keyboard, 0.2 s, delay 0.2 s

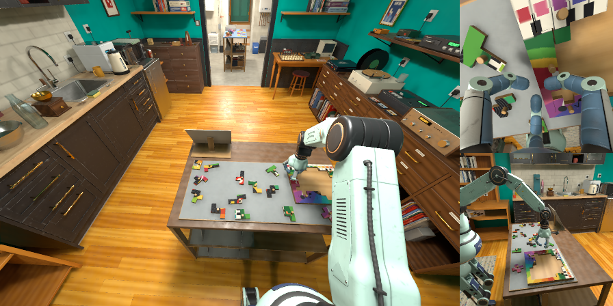R 345 696 507, 0 100 -2, 67 -2 -74, 25, tips 0 -20 133, 18 11 132, -18 10 133. Base. Camera 1563, 0 72 70, 100 0 0

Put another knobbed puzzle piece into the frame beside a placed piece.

> a35 r2 s8 q16
